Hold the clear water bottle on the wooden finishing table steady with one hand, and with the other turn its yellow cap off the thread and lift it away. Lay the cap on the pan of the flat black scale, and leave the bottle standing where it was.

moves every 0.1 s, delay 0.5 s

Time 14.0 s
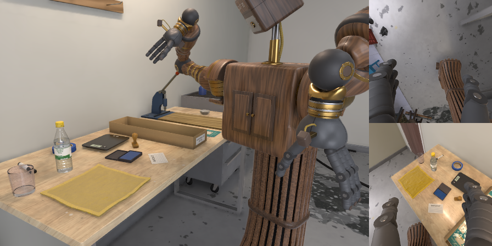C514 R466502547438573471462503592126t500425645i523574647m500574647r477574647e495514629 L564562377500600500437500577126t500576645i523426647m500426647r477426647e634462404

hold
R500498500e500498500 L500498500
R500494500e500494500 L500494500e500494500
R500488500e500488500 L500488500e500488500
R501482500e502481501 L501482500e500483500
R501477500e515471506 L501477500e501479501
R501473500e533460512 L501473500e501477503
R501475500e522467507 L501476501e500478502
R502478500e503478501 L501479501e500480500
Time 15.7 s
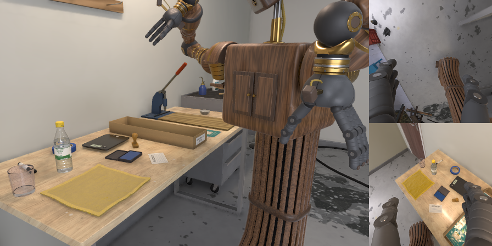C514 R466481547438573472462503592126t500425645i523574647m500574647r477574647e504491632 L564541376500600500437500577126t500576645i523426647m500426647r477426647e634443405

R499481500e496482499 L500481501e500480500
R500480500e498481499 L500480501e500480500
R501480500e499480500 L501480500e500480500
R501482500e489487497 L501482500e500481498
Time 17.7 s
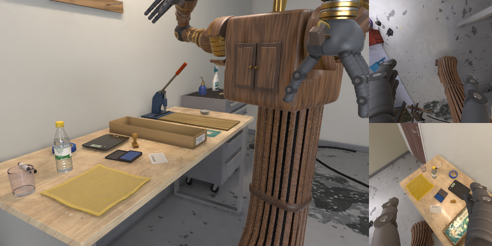C514 R466459547438573472462503592126t500425645i523583643m500574647r477583643e495471629 L564518377500600500437500577126t500576645i523426647m500426647r477426647e634418404

R498500494496500498500t500509500m500492500 L503504499502498502500t500491500i500509500m500509500r500509500
R496499486492500495500t500512500m500488500 L506510498504496505500t500488500i500512500m500512500r500512500
R494499479490500492500t500511500m500489500 L506515497506494508500t500489500i500511500m500511500r500511500
R495499475488501491500t500509499m500490499 L506518496507492510500t500499500i500499500m500499500r500499500
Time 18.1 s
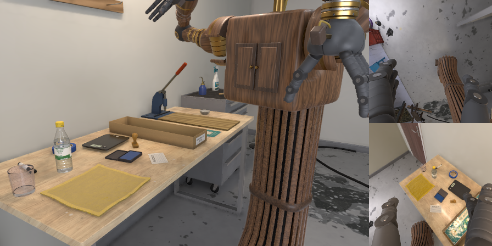C514 R466459547438573472462503592126t500424645i523600632m500574647r477600632e495471629 L564518377500600500437500577126t500576645i523426647m500426647r477426647e634418404

R495499474486501490500t500507499m500496499 L504520496507491510500t500504500i500500499m500500499r500500499
R493499477486501490500t500506500m500496500 L498519496507491509500t500500499i500503500m500503500r500503500
R490500479487501490500t500500501m500493501r500500499 L492518497506491508500t500496500
R489500481487501489500t500496500m500499500r500501499 L491517498505491508500t500495499i500502500m500502500r500502500
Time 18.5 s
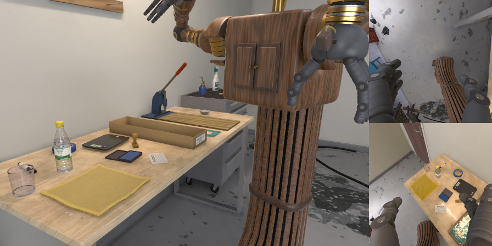C514 R464459543442574466462513592112t500434646i523602630m500564647r477602630e494471628 L565521376495600504434494575112t500566645i523436647m500436647r477436647e640424400

R490500478486502487500t500501500m500498500 L489519498507490510500t500492502i500504501m500504501r500504501
R489498469482503482500t500510500i500499501m500486500r500501499 L482525495510486513500t500500499i500501500m500501500r500501500
R489497466481504480500t500502500i500501499m500499500r500502498e486509490 L480526493511483514500t500498500i500502500m500502500r500502500e506573498
R490498475485504484500t500501499m500505499r500503497e483513489 L482519494508487510500t500491501i500505500m500505500r500505500e502589502
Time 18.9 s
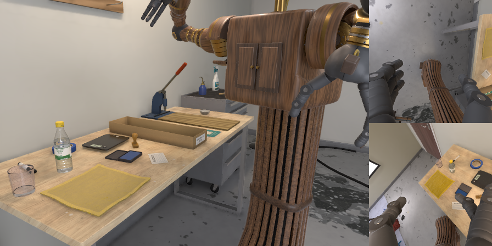C514 R463459532453574452467536587098t500441645i523602630m500557647r477602630e490471626 L566530374478597513427475563110t500566645i523439647m500439647r477439647e656449390

R490500484490503489500e490509493 L481513497506491507500t500500499i500499500m500499500r500499500
R491500489492503491500e498502498 L484510499505492505500
R492499491492503491500i500502498m500502500e498501499 L486508499505492505500t500504499
R494498491492503491500e496503497 L487508499505493505500
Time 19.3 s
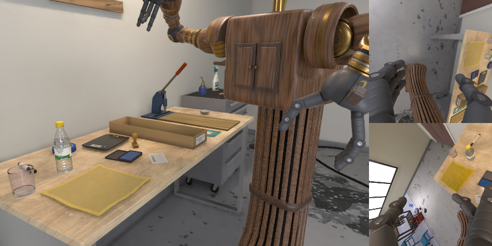C514 R457459520468569436482562576086t500444646i523601630m500548647r477600632e486472624 L558539373460589519422455545102t500561646i523441647m500441647r477441647e663475386

R494499488492503490500e496504497 L486509498506493505500
R488500483489504486500e489512492 L479513495508490506500
R482501479486506481500e486518489 L470516495511487507500
R477502479485507478500e489516491 L465517496513485508500
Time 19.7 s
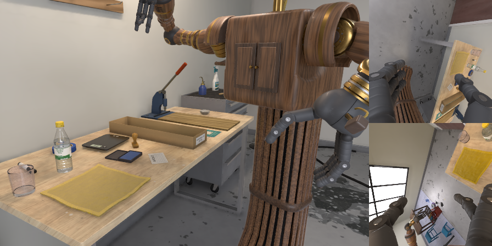C514 R453458512476563426499576566094t500443645i523601631m500555646r477600632e481476620 L551545371447582521422443528101t500560645i523441647m500441647r477441647e662506387

R472504479483508474500e498507497 L461518497515485507500
R467506479480510470500e495513495 L457519499517484507500
R463507480478512466500e491524490 L452519501519484507500
R458509482476513462500e491529489 L447520502521485505500
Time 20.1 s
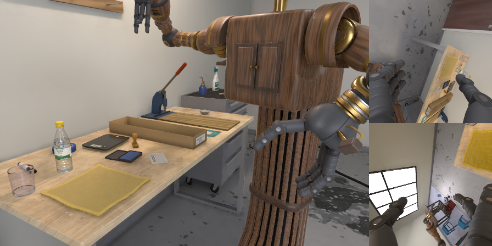C514 R450458506484555418518583553095t500443645i523601631m500556646r477600632e478479618 L543550370437575522425434510103t500561645i523441647m500441647r477441647e656523391

R455510485475513461500e493530490 L444521505522486504500
R456510489475512462500e496529490 L443520509522487502500
R460508495475511463500e498526492 L444519513522489501500
R464506500475510464500 L445517517521491500500
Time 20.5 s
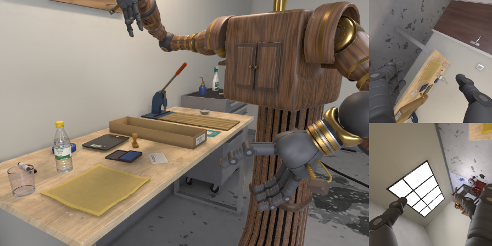C514 R436460496491536407558577524095t500443645i523601631m500556646r477600632e475485615 L524558369425562523434428476103t500561645i523441647m500441647r477441647e639546399

R466505503474508465500 L447516520520492499500
R466505506473508466500 L447514523519493498500
R466507509474508467500 L448514528519495497500
R467508512474507468500 L451511533517497496500
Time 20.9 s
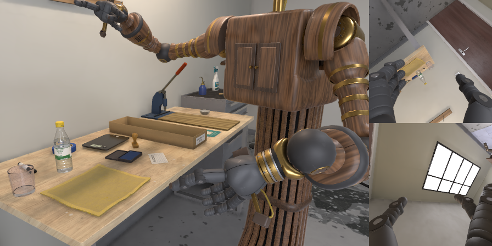C514 R417464490486505401594532488095t500443645i523601631m500556646r477600632e471498610 L499567372417549526446440441103t500561645i523441647m500441647r477441647e613560410

R473507512477506474500 L460507531513498497500
R483505509485504484500 L476503521508499498500
R492502505491502491500 L489500512505500498500
R496501503493501493500 L493500509503500499500
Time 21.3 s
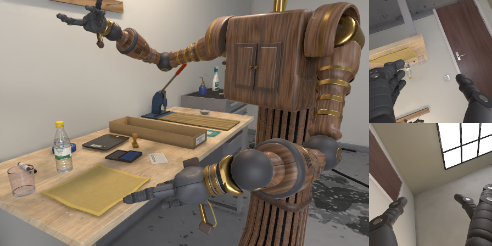C514 R401466492468478408593472475095t500443645i523601631m500556646r477600632e471510607 L474574382415542531453463420103t500561645i523441647m500441647r477441647e590562420

R495501503494501493500 L492500509503500499500
R493502504494502493500 L490500510503500499500
R492503505493502493500 L489500510503500499500
R493504504494501493500 L490501510503500499500
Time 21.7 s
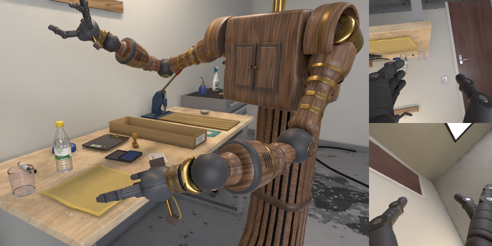C514 R390469497452466419575436483095t500443645i523601631m500556646r477600632e472517604 L459577393416540537453480414103t500561645i523441647m500441647r477441647e575560426

R494503504494501493500 L491501510503501499500
R491506506490502490500 L489500513504501499500
R487510510485503485500e503510496 L484499519505501498500e487494508
R484513512483504482500 L481500523506501498500
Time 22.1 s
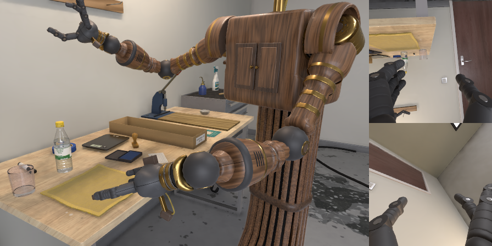C514 R387470499447464423567427488095t500443645i523601631m500556646r477600632e473520603 L455577397416539539453485413103t500561645i523441647m500441647r477441647e571558428

R480519515479505478500 L482499522505501498500
R478528517476505474500 L487501519504501498500
R478534517475506471500 L491498513503500499500
R481541516474507470500
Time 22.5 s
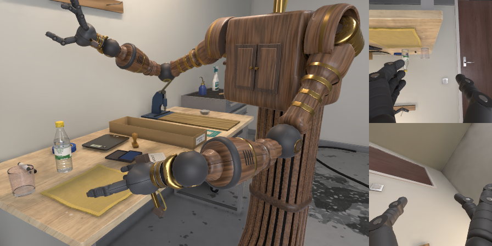C514 R383472501440462430556417497095t500443645i523601631m500556646r477600632e473523601 L450578403418538542452491413103t500561645i523441647m500441647r477441647e567558430

R484546515475507471500 L500499501
R488549514477508472500
R492551512478508472500
R496553509479508472500
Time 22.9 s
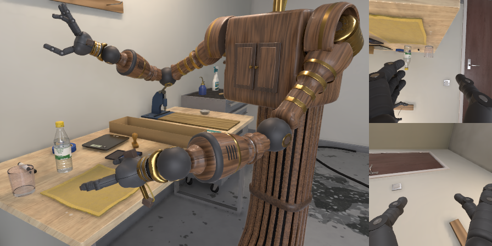C514 R373482509422466447524406524095t500443645i523601631m500556646r477600632e475528599 L443578412419538546450499413103t500561645i523441647m500441647r477441647e561554434

R501555507480509473500
R506555505481509474500
R510555502483509474500
R513554501484509474500
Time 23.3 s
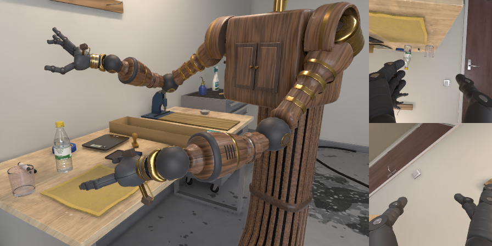C514 R366504515407488465489419558095t500443645i523601631m500556646r477600632e477536595 L443578413419537546451500413103t500561645i523441647m500441647r477441647e561554435

R517553500485509475500
R521552498486510475500
R524549496488509476500
R525542495490508478500
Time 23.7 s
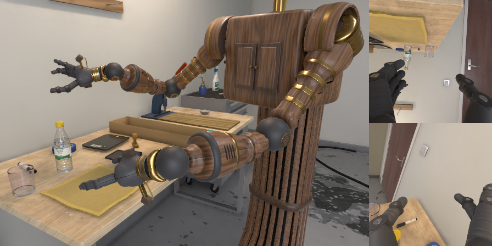C514 R367529518404518477471450581095t500443645i523601631m500556646r477600632e481542591 L443578413419537546451500413103t500561645i523441647m500441647r477441647e561554435

R522534496492507482500
R516523497494505487500
R510513499497503492500
R504505500
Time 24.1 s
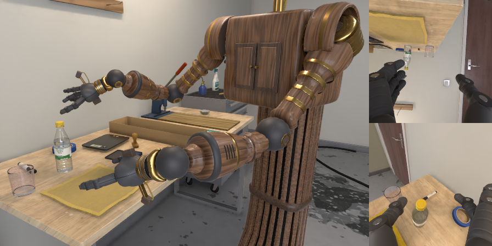C514 R375553518414549482470482594095t500443645i523601631m500556646r477600632e484548586 L443578413419537546451500413103t500561645i523441647m500441647r477441647e561554435

hold
hold
hold
hold
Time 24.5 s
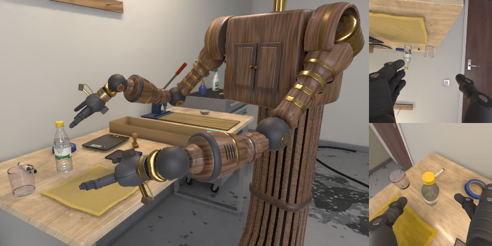C514 R384567516427566483477499597095t500443645i523601631m500556646r477600632e486552583 L443578413419537546451500413103t500561645i523441647m500441647r477441647e561554435

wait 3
R498504499500500501500t500506500i500502498m500494500r500503497
R495512499499500502500
R491521498499500503500m500494500
R487529497499500505500m500495500
R484533495499500505500
R483533495499500505500t500502500
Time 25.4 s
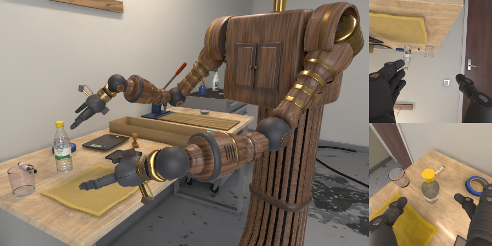C514 R385568516428567483477500597095t500443645i523601631m500556646r477600632e486552583 L443578413419537546451500413103t500561645i523441647m500441647r477441647e561554435

R484528496499500504500t500501500
R485523497499500502500t500503500i500501499m500492500r500503498
R487515497i500502498m500500501r500504497
R491510498i500503497m500502500
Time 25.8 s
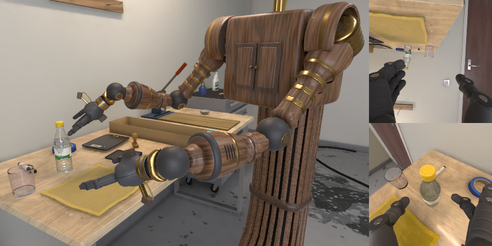C514 R380577515425563483477500597083t500448645i523600631m500549646r477599632e489556579 L443578413419537546451500413103t500561645i523441647m500441647r477441647e561554435

R496504499
hold
Ri500504496
Rr500502498
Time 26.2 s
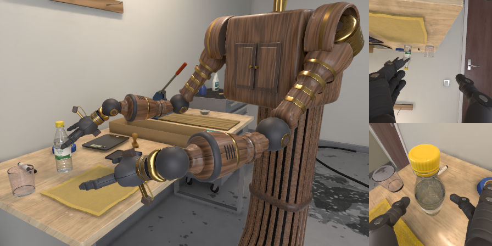C514 R374588513422559482477500597080t500449645i523600631m500547646r477599632e490559571 L443578413419537546451500413103t500561645i523441647m500441647r477441647e561554435

Rt500504500i500503498m500496500
R500500500t500512500m500488500
Rm500488500r500502498
Rt500509500m500488500
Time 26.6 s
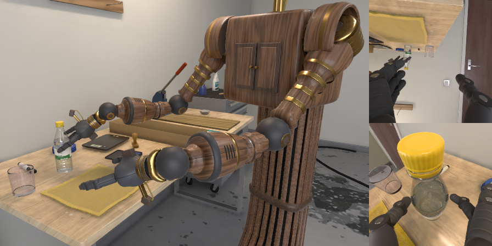C514 R370592512421559482477500597078t500451645i523600632m500547646r477601631e489559568 L443578413419537546451500413103t500561645i523441647m500441647r477441647e561554435

Rt500511500m500494500
Rt500502500i500499501r500501499
Rt500506499i500495505m500488498r500499501
Rt500509498i500494505m500482496r500495504
Ri500494505r500493505
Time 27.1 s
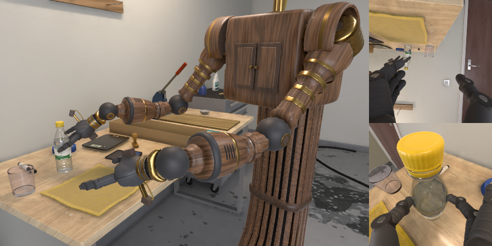C514 R370592512421559482477500597061t500459645i523602630m500538646r477601631e489559568 L443578413419537546451500413103t500561645i523441647m500441647r477441647e561554435

Rt500512498i500494505m500481496r500493505
Ri500494505m500482497r500493505
Ri500493505r500493504
Rr500493504
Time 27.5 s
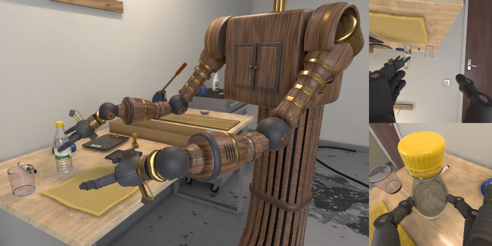C514 R370592512421559482477500597057t500462645i523601631m500537647r477600632e489559568 L443578413419537546451500413103t500561645i523441647m500441647r477441647e561554435

R500498500r500494504
R500493500i500497502r500493504
R500485500r500495502
R502473498500499501500r500498501
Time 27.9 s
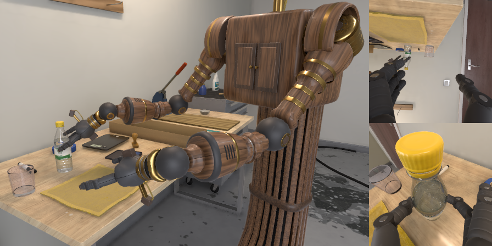C514 R370592512421559482477500597054t500463645i523594637m500535646r477592638e489559568 L443578413419537546451500413103t500561645i523441647m500441647r477441647e561554435

R505465494500498501500r500498501
R513466482500496500500
R520473469500493500500
R525482461500490500500
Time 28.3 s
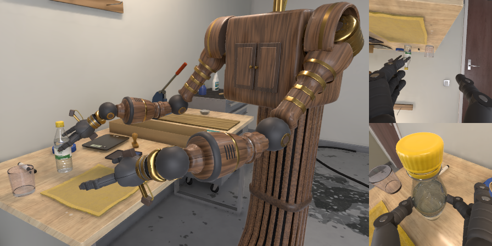C514 R370592513422559482477500597054t500463645i523588640m500534646r477584643e489559568 L443578413419537546451500413103t500561645i523441647m500441647r477441647e561554435

R527488457500489500500
R528491456499489500500
R528492456499489500500
R528492457500489500500
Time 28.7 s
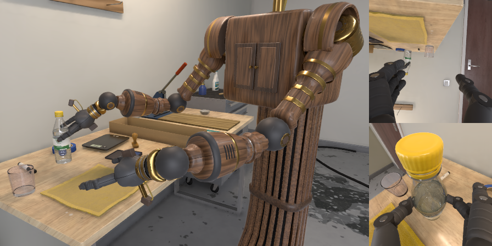C514 R373579509422559479474500597054t500463645i523587641m500534646r477580645e488558570 L442578413419537546451500413103t500561645i523441647m500441647r477441647e561554435

R528492457500490500500
R528491456500490500500
R528491456500489500500
R528491457499489500500
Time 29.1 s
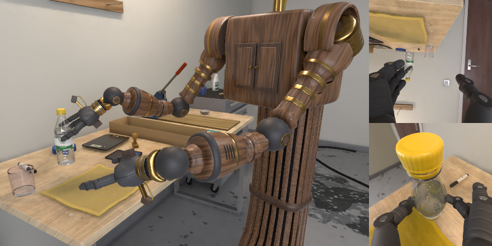C514 R384574490426559467460500591054t500463645i523587641m500534646r477579645e492562561 L442578413419537546451500413103t500561645i523441647m500441647r477441647e561554435

R528492457499489500500
R527492457500489500500
R527492457500489500500
R528492457499489500500
